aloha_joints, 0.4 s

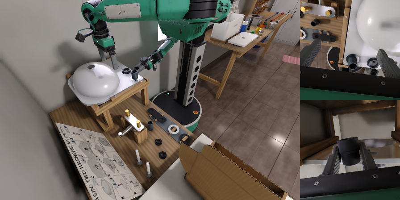R joints -36 1 -29 125 103 37 61, 384 -123 167, 95 -16 -27, 14 99 -7, 36. L joints 105 21 -102 81 104 -85 58, 652 72 421, 0 0 -100, 0 -100 0, 110. Torso joints 705. Base. Camera 879 667 751, -43 -56 -70, -76 65 -5
[1.824, 0.367, -1.786, 1.420, 1.823, -1.489, 1.018, 1.00, -0.631, 0.014, -0.503, 2.179, 1.805, 0.648, 1.063, 0.33, 0.705, 0.000, 0.000, 0.000]

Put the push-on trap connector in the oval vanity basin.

[1.824, 0.366, -1.786, 1.419, 1.823, -1.490, 1.018, 1.00, -0.470, -0.038, -0.486, 2.378, 2.164, 0.877, 0.630, 0.31, 0.704, 0.000, 0.000, -0.001]
